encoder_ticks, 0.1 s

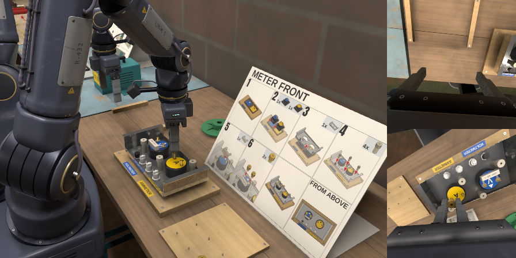R joints -43 26 -24 116 -12 48 -130, 371 -102 128, 0 -1 -100, 36 93 -1, 17. L joints -16 6 -14 124 -24 53 17, 335 237 152, 1 0 -100, 1 -100 0, 110. Torso joints 472. Base. Camera 15 -777 595, 45 74 -49, 85 -52 0
1558,2343,1770,3372,1915,2589,568,17,1865,2115,1885,3461,1777,2649,2244,110,472,0,0,2048

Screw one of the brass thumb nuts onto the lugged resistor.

1555,2402,1857,3311,1908,2610,417,0,1865,2115,1885,3462,1778,2648,2244,110,472,0,0,2048
